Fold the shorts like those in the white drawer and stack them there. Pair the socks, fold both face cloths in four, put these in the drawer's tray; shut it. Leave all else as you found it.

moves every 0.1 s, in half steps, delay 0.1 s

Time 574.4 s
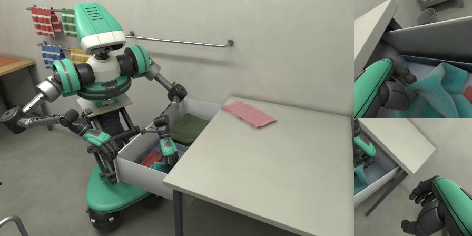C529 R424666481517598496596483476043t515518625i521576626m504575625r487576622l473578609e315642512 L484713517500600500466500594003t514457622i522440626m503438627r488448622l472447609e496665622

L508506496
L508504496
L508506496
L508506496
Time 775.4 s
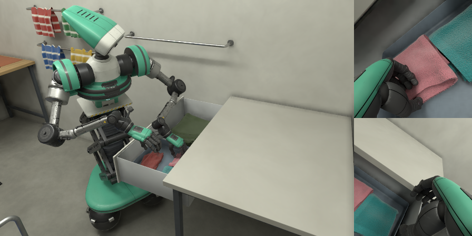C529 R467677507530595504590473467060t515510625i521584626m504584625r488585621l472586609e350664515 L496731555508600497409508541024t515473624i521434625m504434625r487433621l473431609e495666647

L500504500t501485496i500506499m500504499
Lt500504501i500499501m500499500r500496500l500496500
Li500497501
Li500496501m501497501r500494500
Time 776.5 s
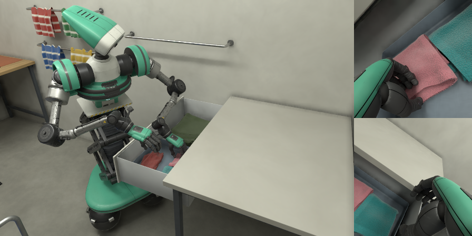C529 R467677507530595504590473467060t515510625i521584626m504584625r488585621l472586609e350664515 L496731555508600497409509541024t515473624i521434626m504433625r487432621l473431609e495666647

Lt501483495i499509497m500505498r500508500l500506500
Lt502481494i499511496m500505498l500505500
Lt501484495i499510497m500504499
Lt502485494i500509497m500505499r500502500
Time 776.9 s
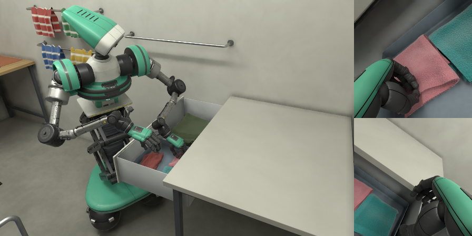C529 R467677507530595504590473467060t515510625i521584626m504584625r488585621l472586609e350664515 L497731555508600497409509541000t517456620i520443623m504438623r487439621l473438609e495666647

L500504500t501491496i500506498r500502500l500502500
L500504500t500497499i500505499m500502500r500503500l500502500
Lt500502501i500503500m500501501r500503500l500503500
Lt499505502i500501500m500500501r500503500
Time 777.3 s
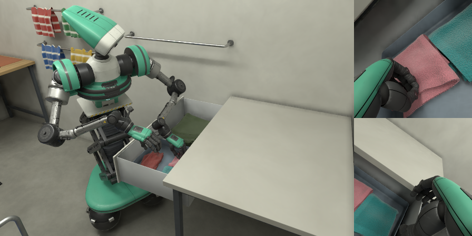C529 R467677507530595504590473467060t515510625i521584626m504584625r488585621l472586609e350664515 L497732554508600497409508541000t516454620i521444624m504441623r487441622l473440609e495666646

L498504500t499506503i500500501r500503500l500502500
Lt499506503i500499501m500499501
Lt499505502
Lt500503501r500502500l500502500
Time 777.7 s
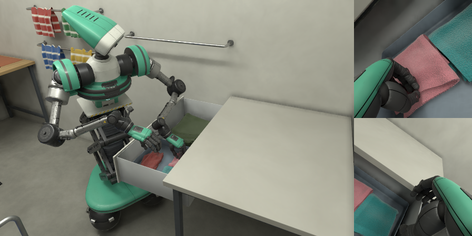C529 R467677507530595504590473467060t515510625i521584626m504584625r488585621l472586609e350664515 L497732554508600497409509541003t515460623i521444624m504441624r487444622l473442609e495666646

L500506502t500502501m500500501
Lt500503501i500498501m500499501r500499500l500499500
L500504500t500503501i500497501r500496500l500496500
Lt500504501i500496501r500495500l500494500
Lt500501501i501497501m500500501r500497500l500497500
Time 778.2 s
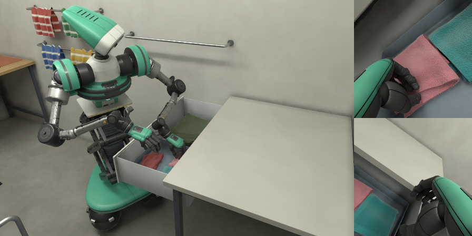C529 R467677507530595504590473467060t515510625i521584626m504584625r488585621l472586609e350664515 L497732554508600497409509541007t515464624i520444624m504441624r487443621l473441609e495666646

Lm500501501r500498500
Lt500498500i501499501r500501500l500502500
Lt500493498i500501500r500504500l500505500
Lt501483494i499506498m500503499r500505500l500505500
L498504502t502478492i499509497m500505498
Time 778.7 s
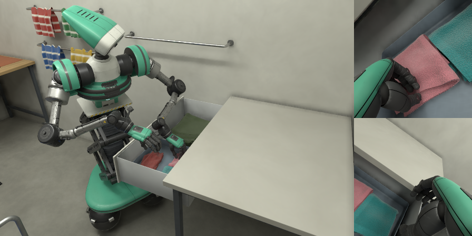C529 R467677507530595504590473467060t515510625i521584626m504584625r488585621l472586609e350664515 L497732554508600497409509541003t515461624i521444625m504442625r487444621l473442609e495666646

Lt502480492i500509497r500502500
Lt503480490i500510496m500507497l499501500
Lt504476487i499513494m500509496r500501500l499502500
Lt506468480i498518491m501512495
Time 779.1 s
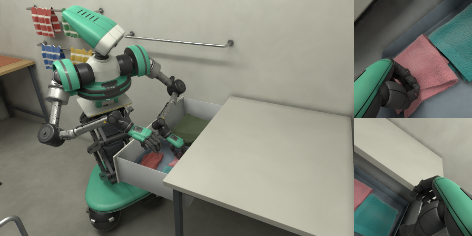C529 R467677507530595504590473467060t515510625i521584626m504584625r488585621l472586609e350664514 L497732554508600497409509541000t515454621i521447624m504442625r487446621l472444609e495666647

L500506500t506468479i498519490r500501500
Lr500501500
L500504502i496519490m501513494r500502500l500501500
hold
Li496519490
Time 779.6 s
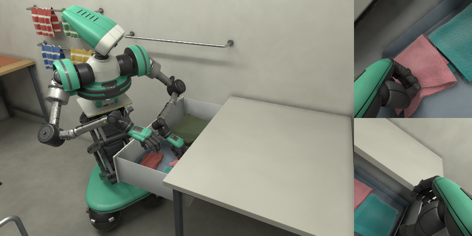C529 R467677507530595504590473467060t515510625i521584626m504584625r488585621l472586609e350664515 L497732555508600497409509541000t515449620i524447624m505443625r487448622l472446609e495666646

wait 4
L498504500t505475485i497518492m499511495r500499500l500499500
Lt503489495i498509496m499507498r500497500l500497500
Lt501510503i500497500m500499500r500493500l500494500
Lt502519505i500493501m500495501r500492500l500494500
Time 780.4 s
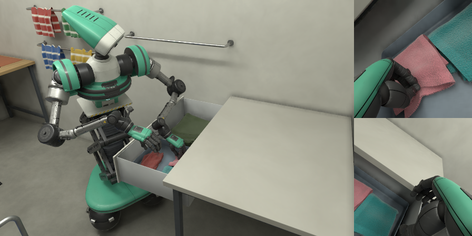C529 R467677507530595504590473467060t515510625i521584626m504584625r488585621l472586609e350664514 L497732554508600497409508541000t513449620i522446624m504445624r487447621l472445609e495666646

L500502502i500493501m500494501r500492500l500494500
Li498493502m500494502r500494501
Lt500504501r500495501
Li498496501
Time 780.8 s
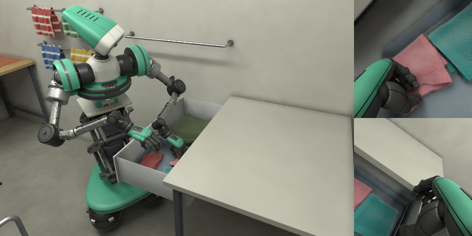C529 R467677507530595504590473467060t515510625i521584626m504584625r488585621l472586609e350664514 L496732555508600497409508541011t515466624i521440625m504440625r487439621l472438609e495666647

Lt500504500i499493500m500494501r500495500l500497500
Lr500495500
Li500494500m500495501
Ll500499500
Lt500503500i501495500m500495500r500496500l500496500
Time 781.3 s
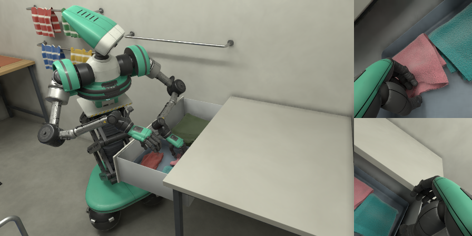C529 R467677507530595504590473467060t515510625i521584626m504584625r488585621l472586609e350664514 L496732555508600497409508541020t515470624i520434625m504435625r488433621l472435609e495666647

L500502500
Lt500505500i501493500m500492500r500494500l500494500
Lt500504500i501494500r500495500
Ll500498500
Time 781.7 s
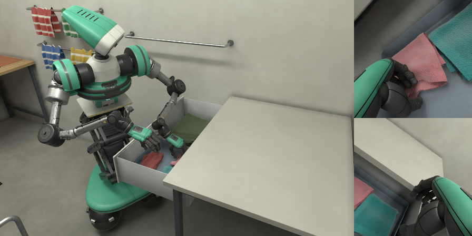C529 R467677507530595504590473467060t515510625i521584626m504584625r488585621l472586609e350664514 L496732555508600497409508541028t515473624i521430625m504430625r488429621l473430609e495666647

Li500498501m500498501
Lm500500501r500500501
Li500501501r500501501
Lm500501501r500502501
L502498500t500502500i500499500m501500501r500501500l500498500
L505492497i500499500
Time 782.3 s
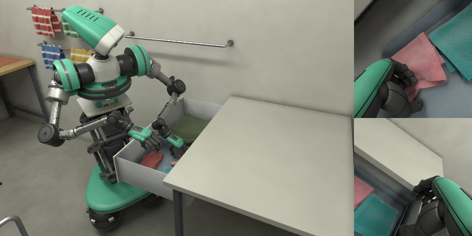C529 R467677507530595504590473467060t515510625i521584626m504584625r488585621l472586609e350664514 L496732555508600497409508541033t515475624i521428626m504427625r487427622l473428609e495666647

L507488496t500503500i500498499m500498500r500498499l500497500
L507486496i500498500r500499500
L507484496t500503501i500498500m500497500r500498500l500497500
L507484496t500502500i500499500m500499499
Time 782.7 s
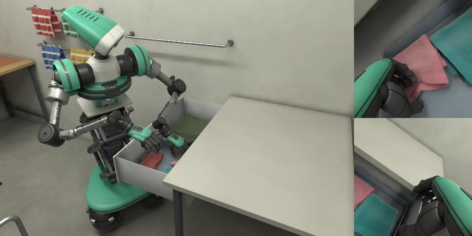C529 R467677507530595504590473467060t515510625i521584626m504584625r488585621l472586609e350664514 L498730554507600497409508541037t515478624i521426625m504426626r487426622l473425609e495666646

L506488499t500502500
L502494500
hold
hold
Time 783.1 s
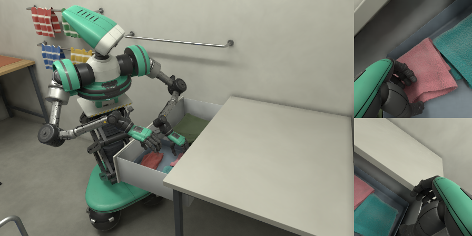C529 R467677507530595504590473467060t515510625i521584626m504584625r488585621l472586609e350664514 L499727554507600497409508541040t515481624i521425625m504425625r487425622l473423609e496665647

hold
hold
L504500499497502496500r500499500l500499500
L508500498497504495500t500501500i500499500m500499500r500498500l500498500
L510502498497506495500
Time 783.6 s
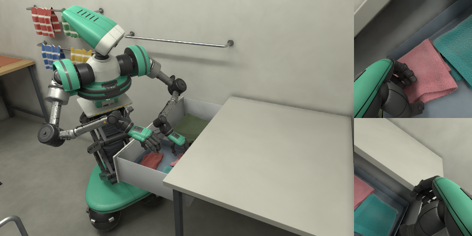C529 R467677507530595504590473467060t515510625i521584626m504584625r488585621l472586609e350664514 L499727553509600496410510542040t515481624i521425625m504425625r487425622l473423609e496665647

L511502496496508493500t500502500i500499500m500498500
L510502498496508493500i500499500
L508504498497506495500
L506508499
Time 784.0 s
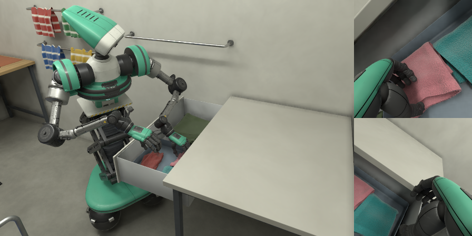C529 R467677507530595504590473467060t515510625i521584626m504584625r488585621l472586609e350664514 L502728552514599493413516546044t514483624i521424625m504423625r487423622l473421609e497664648

L504512497
L502512498
L500510500
L500506500
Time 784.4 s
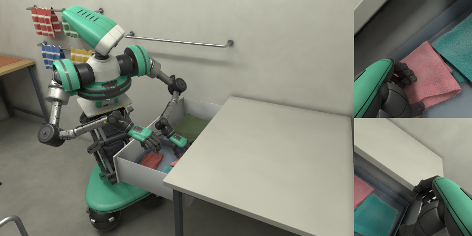C529 R467677507530595504590473467060t515510625i521584626m504584625r488585621l472586609e350664514 L502730552514599492413516546044t514483624i521424625m504423625r487423622l473421609e496665648

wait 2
Lm499500501
L500502500
L500504500
L500506500i499499500
hold
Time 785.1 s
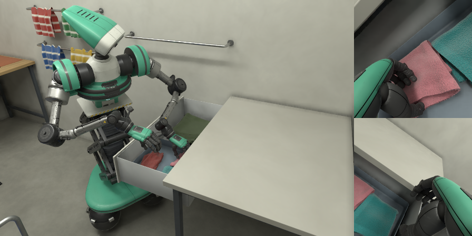C529 R467677507530595504590473467060t515510625i521584626m504584625r488585621l472586609e350664515 L502731552514599492413516546044t514483624i521424625m504424625r487423622l473421609e496665648

L502504500
L502506502500500500500t501500500m501500500
Li500499500
hold
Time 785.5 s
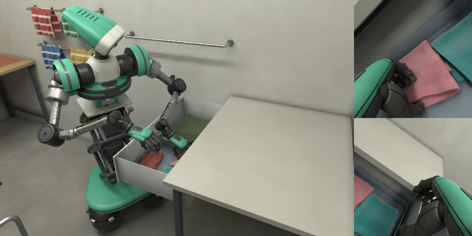C529 R467677507530595504590473467060t515510625i521584626m504584625r488585621l472586609e350664515 L503731552514599492413517547044t515483624i520424625m504424625r487424622l473421609e496665648

Li501499500
hold
Lt500498500i500502500m500502500r500501500l500502500
L500506500t501490499i500504500r500505500l500506500
Lt501479496i500510499m500506499
Lt502473493i500514497m500508498r500505500l500504500
Lt501485496i500511498r500506500l500504500
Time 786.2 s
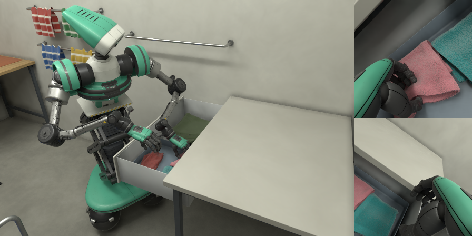C529 R467677507530595504590473467060t515510625i521584626m504584625r488585621l472586609e350664515 L503731552515599492413517546025t516468622i521429625m504428624r488427622l473427609e496665647

L498508502t500498500i500506499m500504500r500506500l500505500
Lt499507503i500502501r500506500l500505500
Lt499508503i500501501l500504500
L498508502t499507502m500501501r500504500l500504500
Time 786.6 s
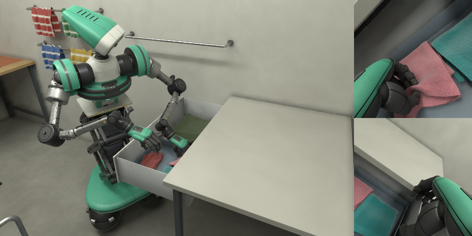C529 R467677507530595504590473467060t515510625i521584626m504584625r488585621l472586609e350664515 L503731552515599492413517546014t516463621i521435624m504433624r487433622l473432609e496665647

Lr500504499
Lt500504501i500499500
Lt500505502i500497501m500499501r500500499l500498500
Lt500508502i500495501m500496501r500495500l499493500
Lt500509501i500493501m500494501r500492500l500490500
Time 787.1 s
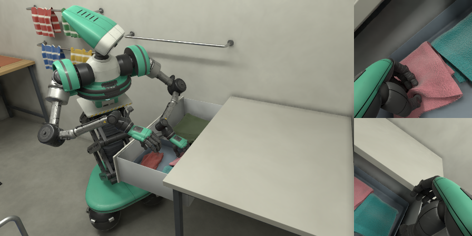C529 R467677507530595504590473467060t515510625i521584626m504584625r488585621l472586609e350664515 L503731552515599491413517547020t515469623i521435624m504434624r487435622l473435609e496665647

Lt500508501i500493501m500494501r500493500
Lt500507500i500493501m500495501r500494500
Lt500507500i500493500m500496501r500496500
Lt500508500i500493500m500496501r500497500
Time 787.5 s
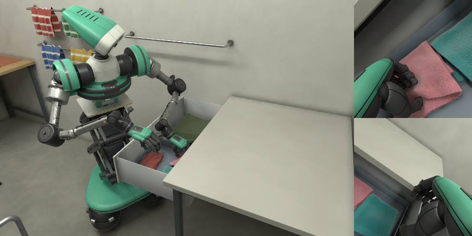C529 R467677507530595504590473467060t515510625i521584626m504584625r488585621l472586609e350664515 L503731552515599492413517547030t515475624i521431625m504430624r487427621l473425609e496665648

Lt500504501i500496501m500497501r500501500l500502500
Lt501493499i500504500m500500501r500507500l500506500
Lt502480496i500511499m500504500
Lt503470490i500517496m500507499
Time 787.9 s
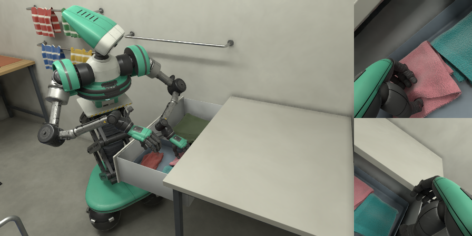C529 R467677507530595504590473467060t515510625i521584626m504584625r488585621l472586609e350664515 L503731552515599492413517547031t515475624i521429625m504430624r487428621l473428609e496665648

Lt502474490i499517495m500507498r500504500l500503500
Lt501488496i499513497m500505499r500505500l500504500
Lt500498500i500508498m500503500r500505500l500504500
L498508502t499501501i500507499r500505500l500504500
